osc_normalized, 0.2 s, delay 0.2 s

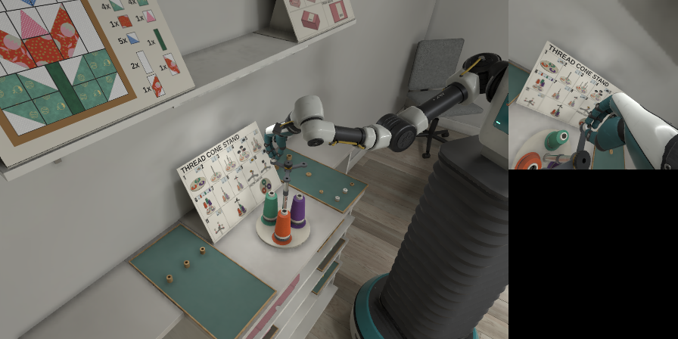R 651 -296 314, 0 -1 -100, 37 -93 0, 6, tips 15 35 124, 24 56 125, 6 57 125, -10 40 66, -22 39 60. Base. Camera 1026 529 941, -28 -75 -61, -94 34 1

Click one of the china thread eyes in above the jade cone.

[0.000, 0.004, -0.031, 0.000, 0.000, 0.000, 1.00, 0.001, 0.006, 0.002, -0.001, -0.003, -0.003, 0.000, -0.001, -0.001, 0.000, 0.000, -0.002, -0.005, 0.000, -0.002, 0.000, 0.000, 0.000]
